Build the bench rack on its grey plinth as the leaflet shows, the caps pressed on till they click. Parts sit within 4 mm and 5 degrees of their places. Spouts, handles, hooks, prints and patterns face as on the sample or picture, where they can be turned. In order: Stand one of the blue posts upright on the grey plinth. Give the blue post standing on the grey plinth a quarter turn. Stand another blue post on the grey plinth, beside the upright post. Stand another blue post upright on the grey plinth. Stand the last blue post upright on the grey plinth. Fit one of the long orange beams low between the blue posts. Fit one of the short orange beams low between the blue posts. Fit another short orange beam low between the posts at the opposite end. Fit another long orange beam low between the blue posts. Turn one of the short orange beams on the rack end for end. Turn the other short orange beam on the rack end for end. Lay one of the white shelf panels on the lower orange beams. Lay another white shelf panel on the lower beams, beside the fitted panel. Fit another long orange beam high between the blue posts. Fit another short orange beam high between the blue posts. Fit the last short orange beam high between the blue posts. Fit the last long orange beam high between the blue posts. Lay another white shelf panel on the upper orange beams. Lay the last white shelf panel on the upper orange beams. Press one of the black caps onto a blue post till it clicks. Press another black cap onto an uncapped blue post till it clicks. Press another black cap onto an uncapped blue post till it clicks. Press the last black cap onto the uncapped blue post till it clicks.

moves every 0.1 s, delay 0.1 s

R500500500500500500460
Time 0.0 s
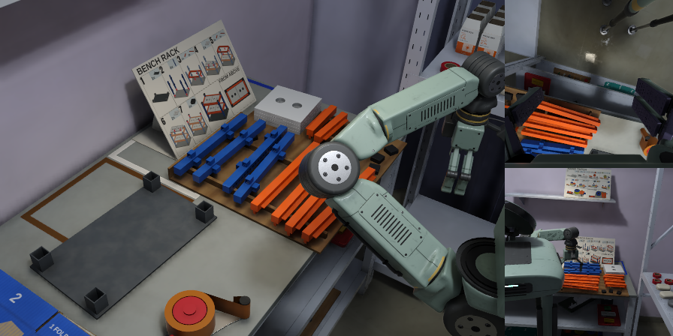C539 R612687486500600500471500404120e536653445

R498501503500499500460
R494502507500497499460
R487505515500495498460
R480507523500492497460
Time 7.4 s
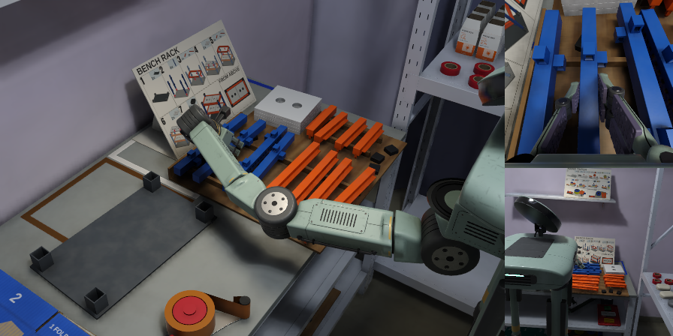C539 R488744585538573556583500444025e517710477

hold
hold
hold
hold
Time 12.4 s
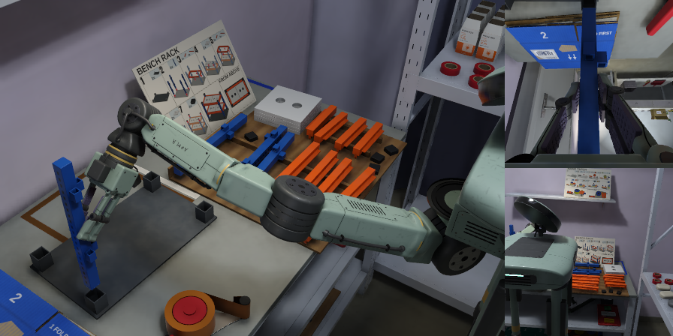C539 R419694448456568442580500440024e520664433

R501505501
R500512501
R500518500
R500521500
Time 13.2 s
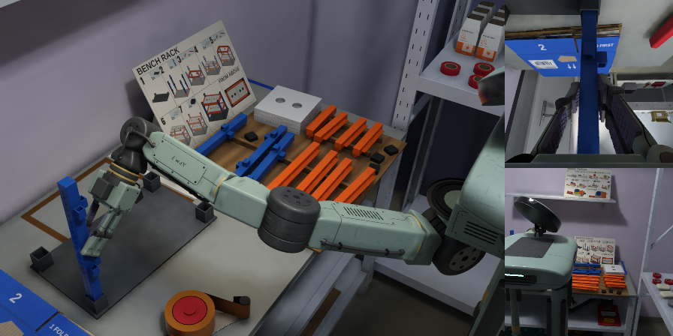C539 R419707448456568442580500440024e518669430

R501516500
R500512500
hold
R501501501
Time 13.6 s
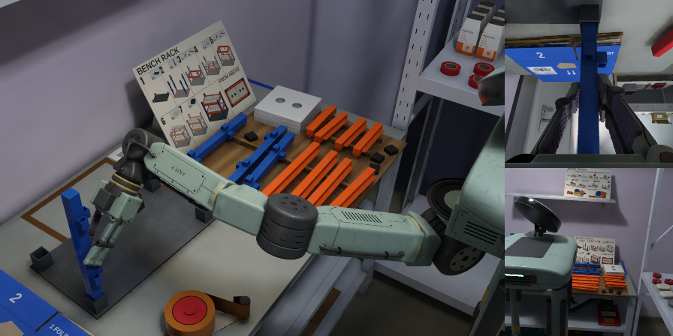C539 R419713448456568442580500440024e518672429

hold
R500501500
R500502500500500499514
hold
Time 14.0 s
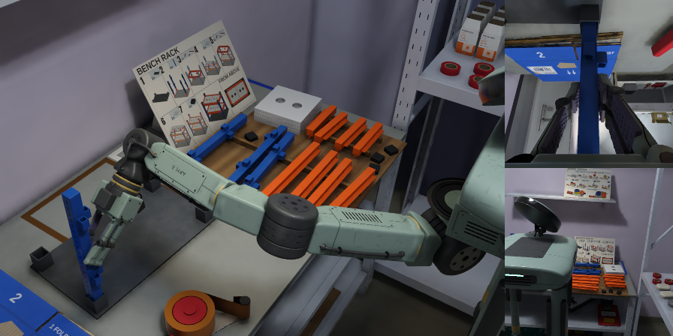C539 R419713448455568442580500440024e518672429

hold
hold
hold
hold
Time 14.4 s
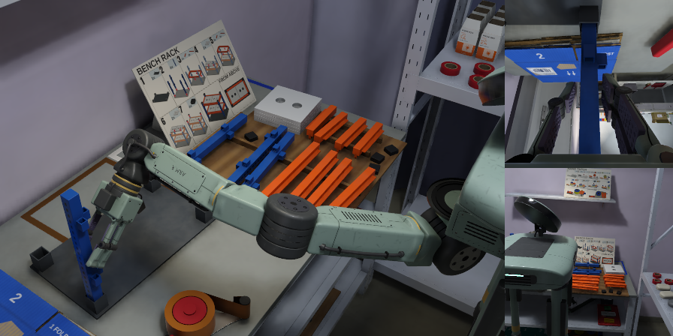C539 R419714448456568442580500439039e518672429

R500499500
R502496503
R505491507
R509486512
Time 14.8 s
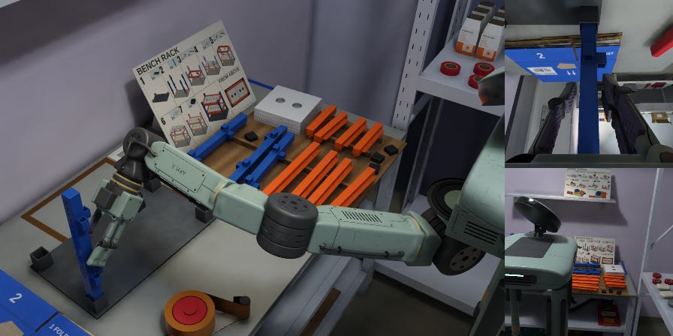C539 R419713449456568442580500439039e518671429

R512482514501499501500
R514483514503498501500
R515486511506496500500
R514493505512492500500
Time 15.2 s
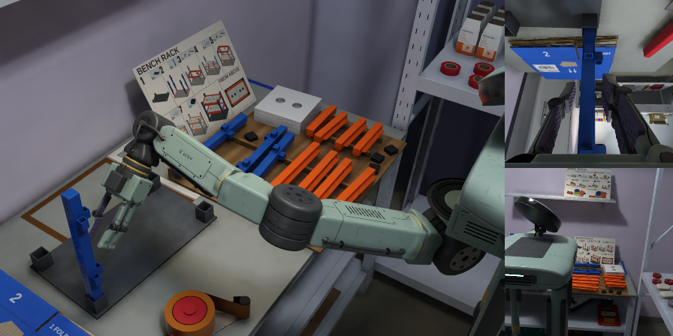C539 R425706455456569443581503441039e519667430

R513500499517488500500
R512504497519486500500
R512504496519486500500
R513503497519487501500
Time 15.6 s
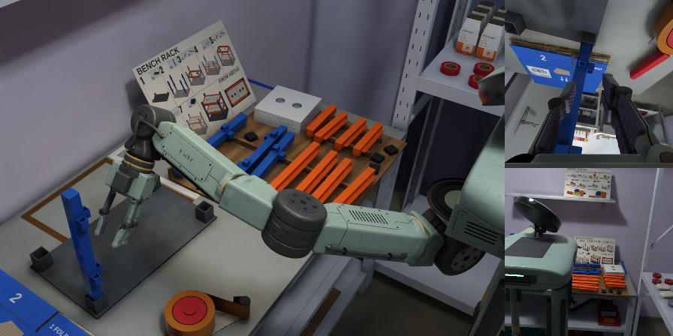C539 R430705455465582455590515458039e520667426

R513502496519487500500
R511502496519487500500
R510502496520486500500
R509501495519486500500e506513477
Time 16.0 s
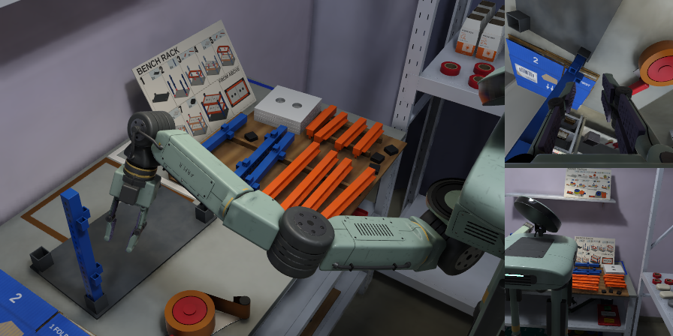C539 R436706454471592474595525483039e523669416

R507500494519487501500
R505500495519487501500
R503500494519486501500
R502499493519486502500
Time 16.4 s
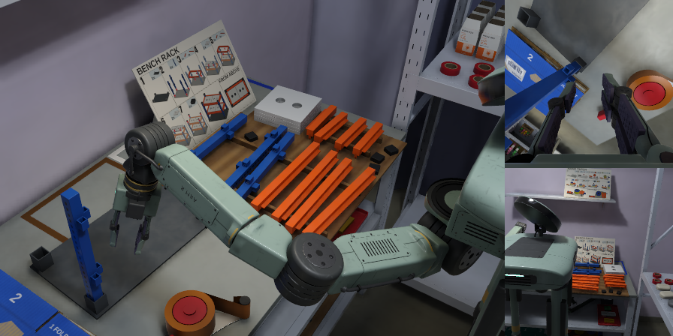C539 R439706451473596495596528511038e526674406

R500499492519487502500
R498498491519487503500
R495498492518486503500
R493498491518486504500
